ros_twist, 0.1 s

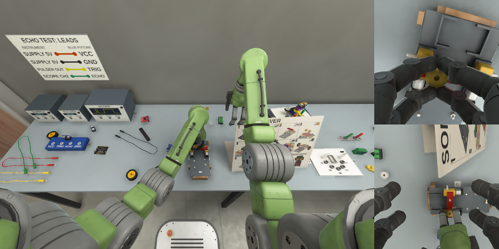R 552 -210 1089, 0 0 -100, -100 -1 0, 74, tips 18 -45 146, 18 45 147, -18 45 147, -18 -45 147. L 511 -46 884, 0 0 -100, 23 -97 0, 0, tips 19 7 146, 18 -6 146, -18 -6 146, -18 7 146. Base. Head 0 52. Camera 109 -1 1586, 62 0 -79, 0 -100 0

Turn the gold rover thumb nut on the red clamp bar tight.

right_twist: {linear: {x: 0.000, y: 0.000, z: 0.000}, angular: {x: 0.00, y: 0.00, z: 0.00}}
right_gripper: {position: 0.074}
right_thumb: {thumb_x: 0.000, thumb_y: 0.000, thumb_z: 0.000}
right_index: {index_x: 0.000, index_y: 0.000, index_z: 0.000}
right_middle: {middle_x: 0.000, middle_y: 0.000, middle_z: 0.000}
right_ring: {ring_x: 0.000, ring_y: 0.000, ring_z: 0.000}
left_twist: {linear: {x: 0.000, y: 0.000, z: 0.000}, angular: {x: 0.00, y: 0.00, z: 0.00}}
left_gripper: {position: 0.031}
left_thumb: {thumb_x: 0.000, thumb_y: 0.034, thumb_z: 0.002}
left_index: {index_x: 0.000, index_y: -0.044, index_z: 0.001}
left_middle: {middle_x: 0.000, middle_y: -0.042, middle_z: 0.000}
left_ring: {ring_x: 0.000, ring_y: 0.043, ring_z: 0.004}
cmd_vel: {linear: {x: 0.000, y: 0.000}, angular: {z: 0.00}}
head: {pan: 0.00, tilt: 0.00}
